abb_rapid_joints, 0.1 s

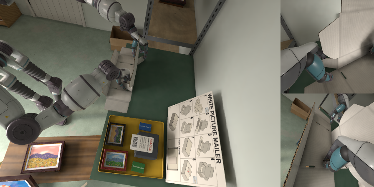R joints 69 30 -52 100 50 -69 -19, 744 -23 872, 21 -16 -96, 41 91 -6, 0, tips 21 40 153, 26 57 151, 8 57 79. L joints 68 53 -52 95 65 -40 31, 805 229 901, 8 -43 -90, -98 15 -16, 36, tips 21 -19 153, 21 -95 155, 9 -54 93. Torso joints 480. Base. Camera 818 -557 1692, 4 51 -86, 98 14 12
T_ROB_R: MoveAbsJ [68.8,29.8,-52.4,99.5,49.9,-69.0,-19.0], vmax, fine, tool0;
T_ROB_R: g_MoveTo 0.0;
T_ROB_R: Set_thumb [21.2,39.7,152.8];
T_ROB_R: Set_index [26.4,57.5,151.3];
T_ROB_R: Set_middle [8.4,56.8,79.2];
T_ROB_L: MoveAbsJ [67.5,52.7,-52.1,95.3,64.6,-40.0,31.0], vmax, fine, tool0;
T_ROB_L: g_MoveTo 35.9;
T_ROB_L: Set_thumb [21.4,-18.5,153.3];
T_ROB_L: Set_index [21.4,-95.2,154.9];
T_ROB_L: Set_middle [8.9,-54.4,92.7];
Set_torso [479.5];
Set_base [0.0,0.0,0.0];

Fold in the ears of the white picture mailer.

T_ROB_R: MoveAbsJ [67.7,30.0,-52.6,98.3,50.2,-67.2,-20.2], vmax, fine, tool0;
T_ROB_R: Set_thumb [23.3,54.6,148.7];
T_ROB_R: Set_index [27.1,53.8,149.9];
T_ROB_R: Set_middle [8.4,55.8,78.3];
T_ROB_L: MoveAbsJ [64.9,53.8,-50.5,97.6,60.6,-38.4,37.7], vmax, fine, tool0;
T_ROB_L: g_MoveTo 33.2;
T_ROB_L: Set_thumb [21.4,-21.5,153.3];
T_ROB_L: Set_index [21.4,-94.9,154.8];
T_ROB_L: Set_middle [8.9,-54.6,92.8];
Set_torso [478.3];
